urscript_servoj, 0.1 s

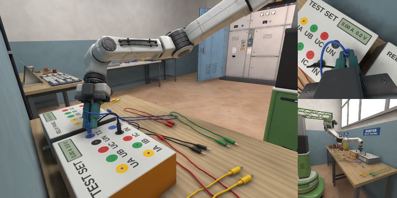R joints 66 59 -80 78 83 -67 -47, 916 -222 128, 37 45 -81, 78 -63 0, 12. Torso joints 575. Base. Camera 999 238 335, -52 -80 -31, -83 56 -6
servoj([1.1577, 1.0384, -1.3937, 1.3639, 1.4552, -1.1696, -0.8273])
rq_move(224)
set_torso([0.575])
set_base([0.000, 0.000, 0.0000])

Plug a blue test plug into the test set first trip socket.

servoj([1.1546, 1.0362, -1.3959, 1.3560, 1.4515, -1.1679, -0.8299])
rq_move(255)
set_base([0.000, 0.000, -0.0001])
